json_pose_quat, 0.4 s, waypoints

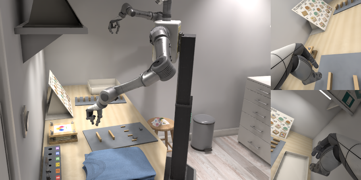R 550 -365 552, 0 -1 -100, 99 17 0, 22, tips 15 32 134, 26 70 136, 7 70 135, -11 43 71. L 384 556 97, 2 1 -100, -95 32 -2, 5, tips 16 -35 134, 17 -66 135, 7 -47 80, -11 -43 71. Base. Camera -171 1937 772, 21 -93 -30, -97 -23 2
{"right": {"position": [0.550, -0.365, 0.552], "rotation": [0.002, 0.646, 0.764, -0.003], "gripper": 0.022, "thumb": [0.015, 0.032, 0.134], "index": [0.026, 0.070, 0.136], "middle": [0.007, 0.070, 0.135], "ring": [-0.011, 0.043, 0.071]}, "left": {"position": [0.384, 0.556, 0.097], "rotation": [0.011, -0.584, 0.812, -0.003], "gripper": 0.005, "thumb": [0.016, -0.035, 0.134], "index": [0.017, -0.066, 0.135], "middle": [0.007, -0.047, 0.080], "ring": [-0.011, -0.043, 0.071]}, "base": [0.000, 0.000, 0.000]}

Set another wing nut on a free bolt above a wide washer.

{"right": {"rotation": [0.002, 0.646, 0.764, -0.004], "thumb": [0.015, 0.031, 0.135], "ring": [-0.011, 0.043, 0.072]}, "left": {"position": [0.285, 0.545, 0.091], "rotation": [0.003, -0.366, 0.931, -0.002], "index": [0.017, -0.067, 0.135], "middle": [0.006, -0.047, 0.080]}}
